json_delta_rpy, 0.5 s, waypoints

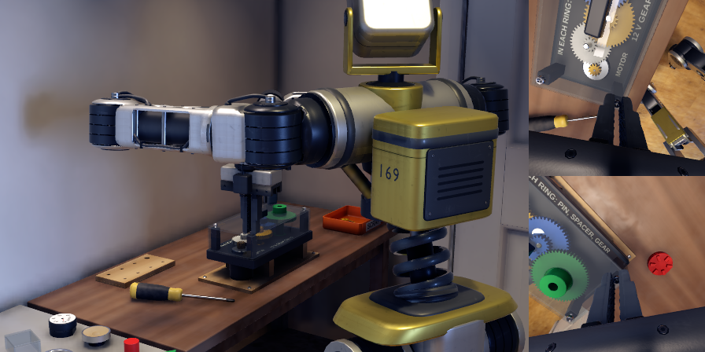R 511 -65 126, 0 0 -100, 100 -9 0, 8. L 345 82 127, 0 0 -100, -86 -51 0, 8. Base. Camera -969 861 600, 83 -51 -24, -52 -85 0

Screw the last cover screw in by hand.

{"right": {"position": {"x": 0.1, "y": 0.3, "z": 0.9}, "rotation": {"roll": 0.0, "pitch": 0.0, "yaw": -0.7}, "grip": 0.21}, "left": {"position": {"x": 0.0, "y": 0.0, "z": 0.4}, "rotation": {"roll": 0.0, "pitch": 0.0, "yaw": -0.9}, "grip": 0.21}}
